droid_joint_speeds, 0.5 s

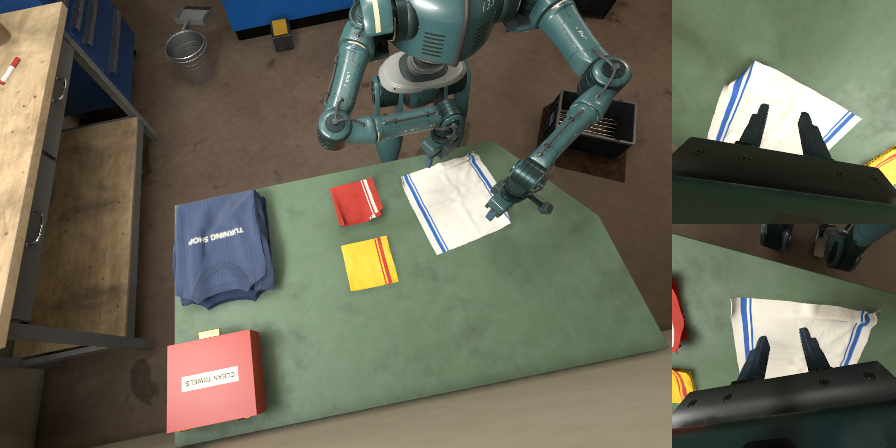R joints 78 30 -96 123 74 -85 67, 322 -65 901, 0 1 -100, -45 89 1, 41. L joints 85 14 -97 70 88 -81 -97, 535 53 907, -1 1 -100, 46 -89 -1, 41. Torso joints 421. Base. Camera 875 -401 1843, -39 -1 -92, 17 98 -8

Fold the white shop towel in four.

[-0.16, -0.30, -0.02, -0.07, -0.16, -0.08, 0.79, 0.62, -0.09, -0.28, 0.02, -0.42, -0.02, 0.04, -0.68, 0.63, 0.000, 0.000, 0.000, 0.000]
